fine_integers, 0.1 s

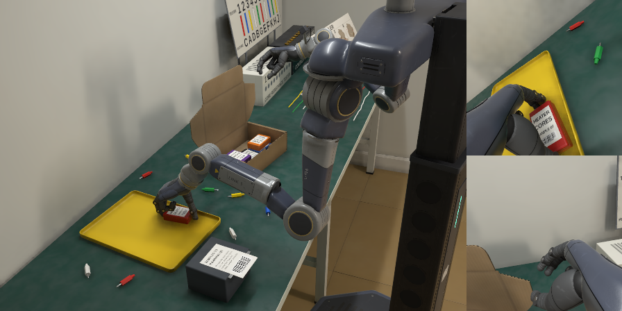R 589 -256 238, 24 72 -65, 97 -16 18, 32, tips 15 23 125, 24 70 126, 6 70 125, -10 40 66, -22 39 59. L 491 337 20, -1 0 -100, -95 -31 1, 89, tips 15 8 124, 24 -102 126, 6 -90 125, -10 -40 66, -21 -39 59. Base. Camera -379 1111 858, 56 -67 -50, -79 -62 -5
58905,-25575,23773,-18611,-17185,-10183,3156,1533,2340,12491,2393,7012,12571,624,6981,12528,-967,3999,6598,-2158,3935,5948,49116,33662,1991,25388,-18411,-53,8875,1494,793,12415,2389,-10203,12555,641,-8961,12548,-969,-4031,6581,-2142,-3874,5948,0,0,0

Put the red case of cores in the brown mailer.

58901,-25560,23777,-18612,-17192,-10187,3175,1505,2333,12501,2390,7018,12570,603,7017,12563,-970,3991,6599,-2142,3941,5894,49117,33655,2013,25388,-18408,-45,8673,1502,792,12417,2406,-10419,12532,641,-8461,12547,-971,-4036,6572,-2121,-3874,5949,0,-5,1
